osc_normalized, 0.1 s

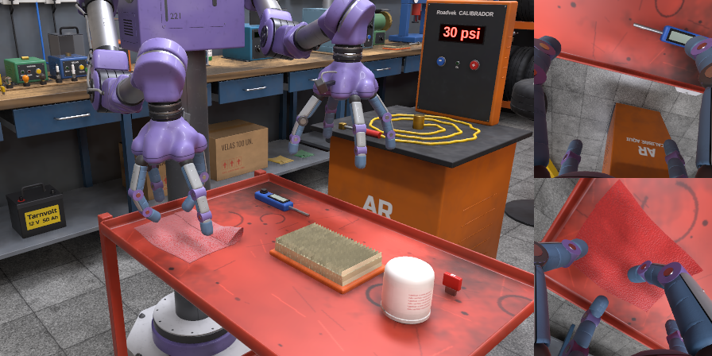R 677 -329 889, -2 5 -100, 100 8 -2, 167, tips 0 -72 179, 22 0 179, 0 114 177, -45 0 179. L 736 39 970, 0 0 -100, -38 -92 0, 195, tips 0 110 179, 110 0 179, 0 -110 179, -110 0 179. Camera 1544 -686 1287, -79 51 -35, 55 84 0

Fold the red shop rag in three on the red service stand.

[0.022, -0.051, 0.007, -0.027, -0.010, 0.041, -0.72, 0.000, 0.000, 0.000, 0.000, 0.000, 0.000, 0.000, 0.000, 0.000, 0.000, 0.000, 0.000, 0.000, 0.000, 0.000, 0.000, 0.000, 0.000, -1.00, 0.000, 0.000, 0.000, 0.000, 0.000, 0.000, 0.000, 0.000, 0.000, 0.000, 0.000, 0.000]
